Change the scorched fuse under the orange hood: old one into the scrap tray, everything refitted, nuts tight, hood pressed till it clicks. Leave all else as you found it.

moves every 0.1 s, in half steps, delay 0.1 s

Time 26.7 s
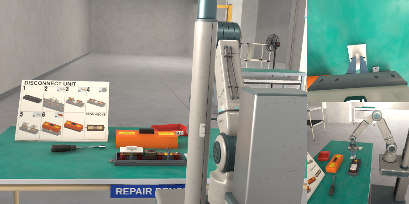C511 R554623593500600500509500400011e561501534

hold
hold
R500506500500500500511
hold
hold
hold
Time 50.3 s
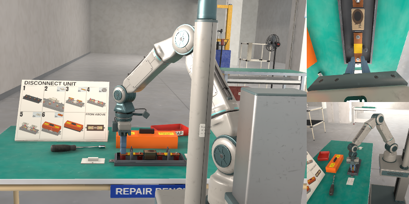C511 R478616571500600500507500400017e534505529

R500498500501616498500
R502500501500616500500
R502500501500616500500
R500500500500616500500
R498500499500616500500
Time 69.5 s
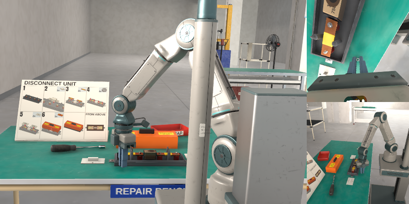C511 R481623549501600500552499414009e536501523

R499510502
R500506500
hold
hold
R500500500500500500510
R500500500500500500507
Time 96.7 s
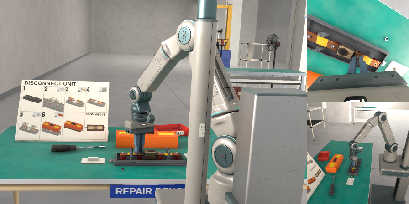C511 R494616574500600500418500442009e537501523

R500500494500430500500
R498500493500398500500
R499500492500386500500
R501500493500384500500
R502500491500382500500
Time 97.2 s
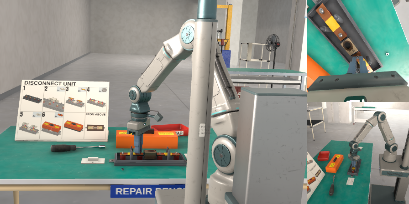C511 R493616573500600501468501405009e540501525

R504500493498382499500
R504500493498382499500
R505500494500384500500
R507500495499384502500
R505500497500408500500e515502510
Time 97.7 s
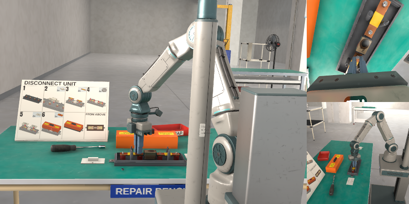C511 R494616571500600501566500425009e546501529

R504500498500454500500
R500500500500488500500
R500500500
hold
R500500500500500500510
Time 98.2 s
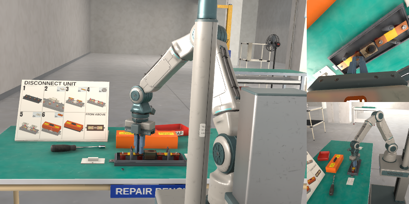C511 R494616571500600500591500458009e548501531

R500500500500500500504
R501500498498524499500
R497500500500566500500
R492500501500598500500
R492498504500610500500
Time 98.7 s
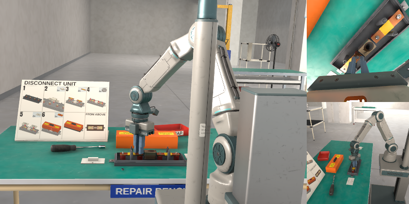C511 R494616571500600500574500433013e547501530

R496498507498612499500
R501500508500612497500
R504500508501610498500
R505500507500610500500
R505500507500610500500
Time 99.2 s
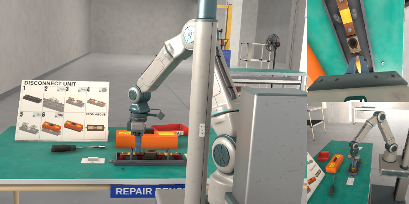C511 R493616573500600500483500401013e541501526

R505500507500610500500
R503500503500592500500
R503500503500560500500
R503500503500528500487
R503500500500510500500
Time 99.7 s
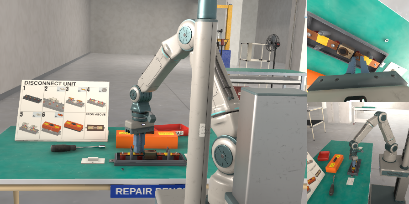C511 R494616574500600500420500441013e537501523

hold
hold
R500500497498474499500
R498500496500428500500
R498500493500396500500
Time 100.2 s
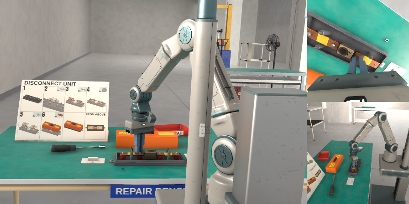C511 R494616574500600500426500433009e538501523

R498500493500386500500
R499500492500384500500
R501500493500382500500
R504500493500384500500
R504500493500384500500
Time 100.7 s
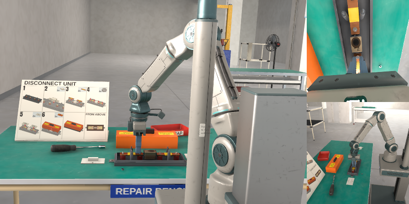C511 R493616572500600501520500402009e543501527

R505500494500384500500e518502513
R505500494500384500500
R505500497500410500500
R503500500500454500500
hold
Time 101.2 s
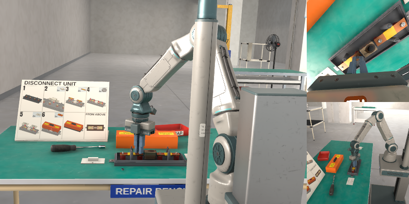C511 R494616571500600500590500457009e548501530

R500500500
hold
R500500500500500500510
R500500500500500500504
R501500498498524499500
R498500499498568499500
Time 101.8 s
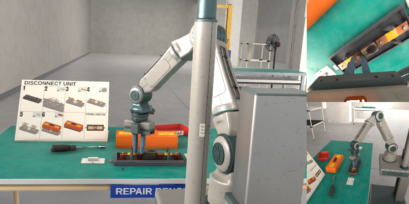C511 R494616571500600500591500459013e548501531

R492500501500598500500
R492500504501610498500
R496500507500612500500
R499500510500610500500
R504500508500610500500
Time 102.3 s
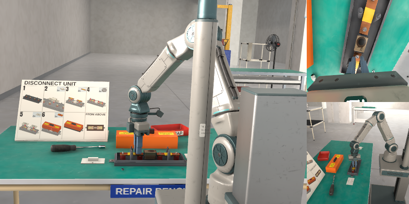C511 R493616572500600500532500405013e543501528

R505500507500610500500
R505500507500612500500
R505500507500612500500
R505500504500592500500
R503500503498558499500
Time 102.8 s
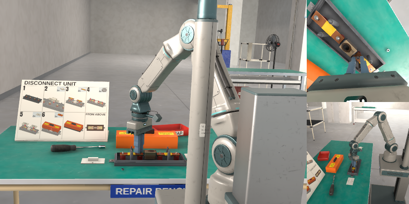C511 R494616574500600500438500422013e539501524

R503500500498528499487
hold
hold
hold
R501500496500474500500
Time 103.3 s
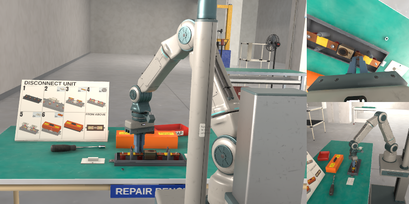C511 R494616574500600500418500442009e537501523

R500500494500430500500
R498500493500396500500
R499500492498384499500
R502500491498380499500
R502500491498380499500
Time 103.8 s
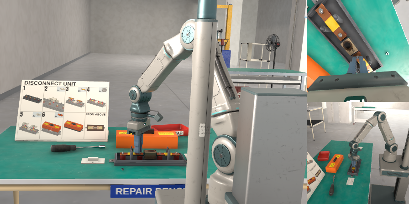C511 R493616573500600501467501406009e540501525

R504500493500382500500
R504498493500382500500e519500511
R505498494500382500500e519502511
R507498495500382500500e522502514
R505498497500408500500
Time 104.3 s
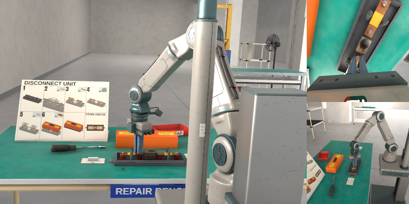C511 R494616571500600500566500425009e546501529

R503498500500454500500
hold
hold
R500498500500500500510
R500498500500500500504
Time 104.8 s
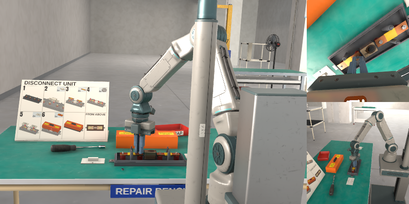C511 R494616571500600500591500458009e548501531

R503500500
hold
R500500500500508500500
R497500500500544500500
R493500499500586500500
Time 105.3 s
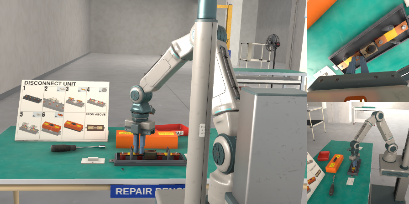C511 R494616571500600500590500457013e548501531

R492500501500606500500
R495500506500610500500
R498500509498612499500
R501500508498612499500
R504500508501610498500
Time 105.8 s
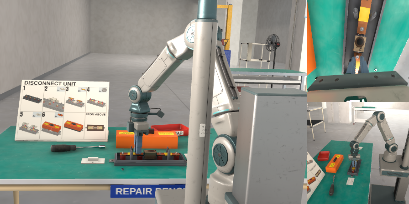C511 R493616572500600500523500403013e543501527

R506500508501610498500
R506500505500610500500
R505500504500606500500
R503500503500576500500
R502500501500542500487
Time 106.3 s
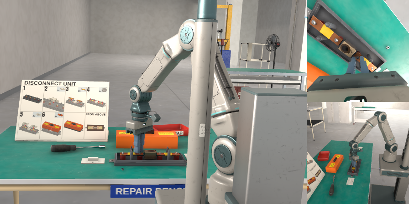C511 R494616574500600500431500427013e538501523

R502500501500518500500
R503500500
hold
R501500498500490500500
R500500497500452500500
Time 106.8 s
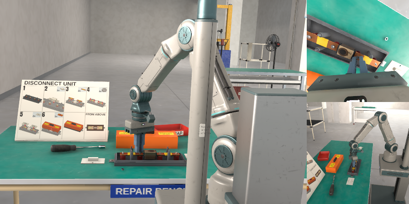C511 R494616574500600500418500443009e537501523

R498500496500410500500
R498500493500388500500
R499500492500384500500
R501500493500384500500
R502500491500384500500
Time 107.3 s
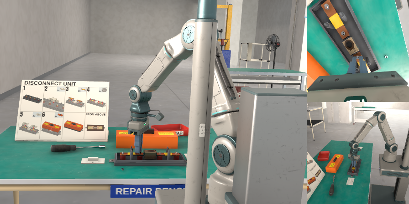C511 R493615573500600501479501402009e541501525

R504500493500384500500
R504500493498384499500e517502511
R505500494498384499500
R505500494500392500500
R503500497500430500500
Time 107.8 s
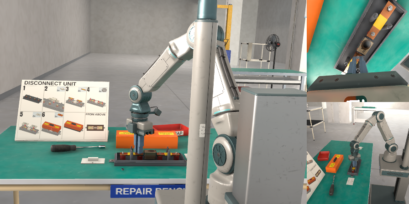C511 R494616571501600500574500433009e546501529

R501500498
hold
hold
R500500500500500500510
R500500500500500500504
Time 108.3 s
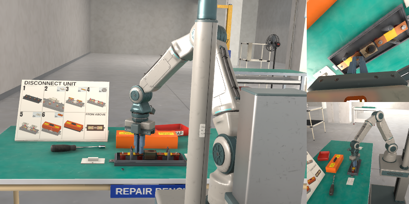C511 R494616571501600500591500458009e548501530

R501500498498524499500
R496500499500566500500
R492500501500598500500
R493498505500610500500
R498498509500612500500
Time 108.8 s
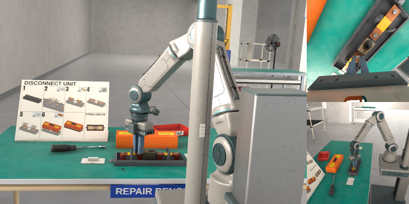C511 R493616571500600500567500426013e545501529

R501500508500612500500
R502500507500610500500
R505500507500610500500
R505500507500610500500
R505500507500610500500
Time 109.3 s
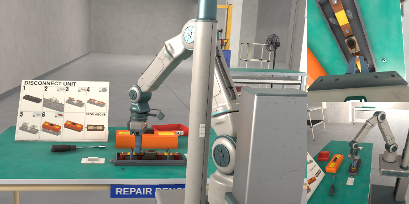C511 R493615573500600500474500404013e541501525

R503500505500592500500
R503500503498560499500
R502500501498528499487
R503500500500510500500
hold
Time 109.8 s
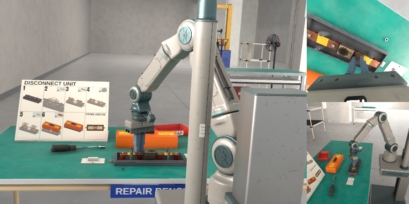C511 R494615574500600500419500441009e537501523

hold
R500500497500474500500
R498500496500430500500
R498500493498396499500
R499500492500384500500
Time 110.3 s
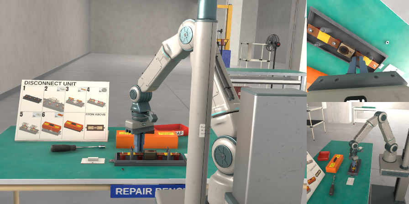C511 R494615574500600500433500426009e539501523

R501500493500384500500
R502500491500384500500
R504500493498382499500
R504500493500382500500
R505500494500384500500e518500513
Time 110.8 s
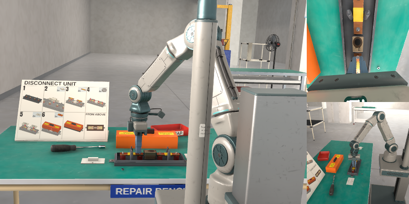C511 R493615572500600500530500405009e544501527

R505500494500384500500e518500513
R505500497500408500500
R504500498500454500500
R500500500500488500500
R500500500
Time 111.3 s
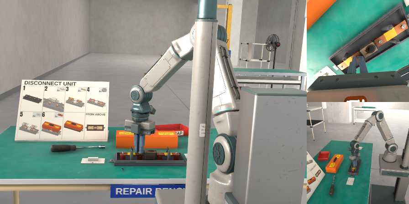C511 R494615571500600500591500458009e548501530

hold
R500500500500500500510
R500500500500500500504
R497500500500524500500
R496498499500566500500
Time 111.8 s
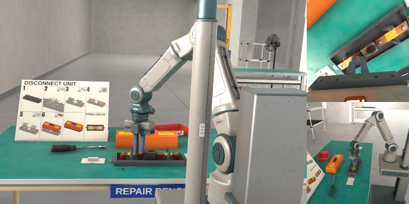C511 R494616571500600500590500457013e548501531

R493500502500598500500
R493500505500610500500
R496500507500612500500
R499500507500610500500
R504500508498610499500
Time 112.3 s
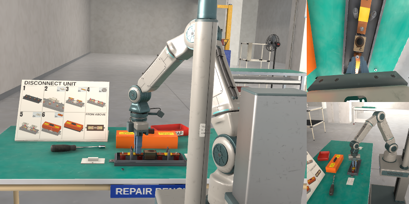C511 R493615572500600500523500403013e543501527

R504500508498612499500
R505500507500612500500
R506500505501610498500
R505500504501592498500
R503500503500558500500
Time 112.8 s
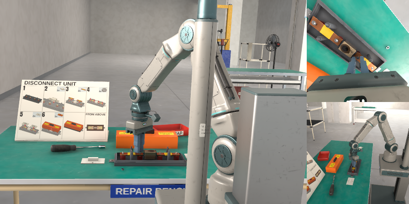C511 R494615574501600500431501427013e539500524

R503500500500528500487
R503500500500510500500
hold
hold
R501500498500476500500
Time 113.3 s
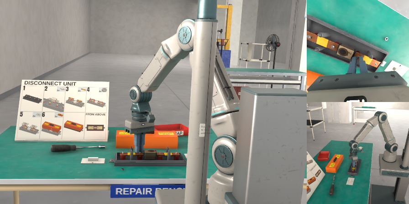C511 R494615574500600500418500443009e537500523

R498500496500438500500
R498500496500408500500
R498500493498396499500
R501500493498396499500
R501498493500396500500
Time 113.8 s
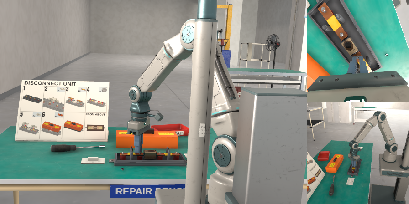C511 R493615573501600500471501404009e540501525

R501498493499398502500
R502496494500398500500
R501496496500420500500
R501496498500458500500
R501496498
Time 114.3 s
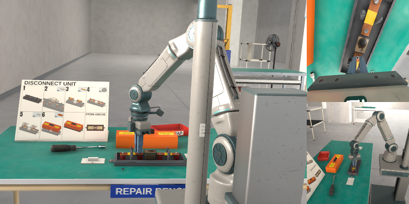C511 R494615572500600500550500413009e545501528

hold
hold
hold
R499496502
R500488500500502500500
R501472493500506500500
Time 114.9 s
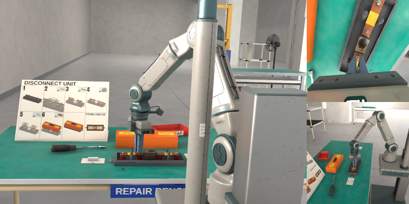C511 R494614572500600500551500414009e546500528

R503462481500512500500
R505464454500530500500
R505480429500550500500
R507502414500560500500
R507522417498556499500
